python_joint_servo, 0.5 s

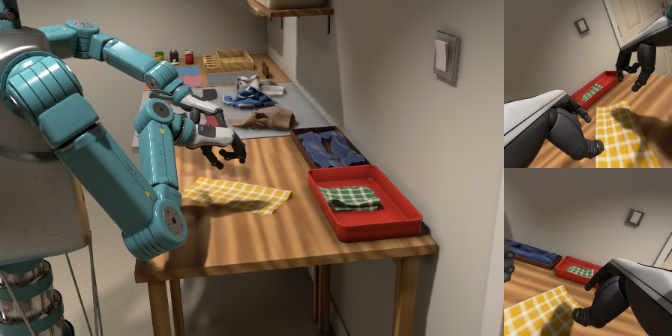R joints 31 17 -50 128 -23 -102 87, 484 -102 133, 46 20 -86, 76 -60 26, 24, tips 15 20 124, 15 74 125, 7 43 74. L joints 97 40 -108 106 60 -24 49, 518 47 132, -1 -32 -95, -77 61 -20, 24, tips 15 -20 124, 15 -74 125, 7 -43 74. Torso joints 293. Base. Camera -123 -1186 603, 49 79 -37, 84 -53 -3
right.servo_j([0.545, 0.301, -0.878, 2.226, -0.407, -1.775, 1.511])
right.gripper.move(0.024)
right.move_thumb(0.015, 0.020, 0.124)
right.move_index(0.015, 0.074, 0.125)
right.move_middle(0.007, 0.043, 0.074)
left.servo_j([1.696, 0.702, -1.888, 1.843, 1.053, -0.427, 0.857])
left.gripper.move(0.024)
left.move_thumb(0.015, -0.020, 0.124)
left.move_index(0.015, -0.074, 0.125)
left.move_middle(0.007, -0.043, 0.074)
torso.move(0.293)
base.move(0.000, 0.000, 0.000)

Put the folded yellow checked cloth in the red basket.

right.servo_j([0.558, 0.304, -0.885, 2.245, -0.414, -1.790, 1.511])
right.move_index(0.015, 0.073, 0.125)
right.move_middle(0.007, 0.044, 0.073)
left.servo_j([1.545, 0.736, -1.664, 1.864, 1.078, -0.562, 0.727])
left.move_middle(0.007, -0.044, 0.074)
torso.move(0.272)
